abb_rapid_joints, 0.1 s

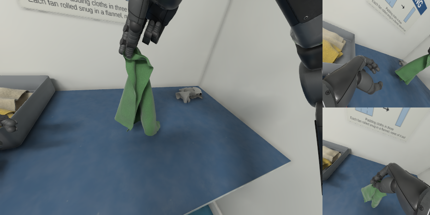R joints 154 32 -82 91 -83 90 -101, 545 -68 1070, 5 33 -94, 99 -14 0, 0, tips 12 47 123, 26 50 126, 6 60 124, -10 43 56, -22 41 51. L joints 115 84 -82 123 120 -28 52, 518 187 906, 0 -93 -36, -100 0 0, 32, tips 15 -23 124, 24 -70 126, 7 -70 126, -10 -40 66, -22 -39 59. Torso joints 67. Base. Head -22 16. Camera 277 -33 1126, 72 -36 -59, -35 -93 14
T_ROB_R: MoveAbsJ [153.5,32.1,-81.9,91.4,-83.3,89.8,-101.4], vmax, fine, tool0;
T_ROB_R: g_MoveTo 0.0;
T_ROB_R: Set_thumb [12.0,47.3,123.5];
T_ROB_R: Set_index [25.7,50.0,125.7];
T_ROB_R: Set_middle [5.7,60.2,123.8];
T_ROB_R: Set_ring [-9.6,42.9,55.9];
T_ROB_R: Set_little [-21.6,41.5,51.3];
T_ROB_L: MoveAbsJ [114.6,84.3,-82.1,123.3,119.7,-27.9,52.4], vmax, fine, tool0;
T_ROB_L: g_MoveTo 31.8;
T_ROB_L: Set_thumb [15.0,-23.2,124.1];
T_ROB_L: Set_index [24.1,-69.9,125.7];
T_ROB_L: Set_middle [6.7,-70.1,125.6];
T_ROB_L: Set_ring [-9.9,-40.4,65.9];
T_ROB_L: Set_little [-21.6,-38.8,59.5];
Set_torso [66.8];
Set_base [0.0,0.0,0.0];
Set_head [-22.0,16.0];

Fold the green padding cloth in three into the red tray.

T_ROB_R: MoveAbsJ [153.5,31.2,-81.4,91.5,-83.3,89.2,-100.6], vmax, fine, tool0;
T_ROB_R: Set_thumb [20.1,82.9,102.5];
T_ROB_R: Set_index [16.8,29.5,115.4];
T_ROB_R: Set_middle [5.4,44.7,116.3];
T_ROB_R: Set_ring [-9.7,43.1,55.7];
T_ROB_R: Set_little [-21.3,41.5,51.3];
T_ROB_L: MoveAbsJ [111.6,84.8,-82.5,123.3,125.6,-23.6,46.3], vmax, fine, tool0;
T_ROB_L: Set_thumb [15.1,-23.0,124.2];
T_ROB_L: Set_middle [6.7,-70.2,125.5];
T_ROB_L: Set_ring [-9.9,-40.4,66.0];
T_ROB_L: Set_little [-21.0,-39.5,58.6];
Set_base [0.0,-0.1,0.0];
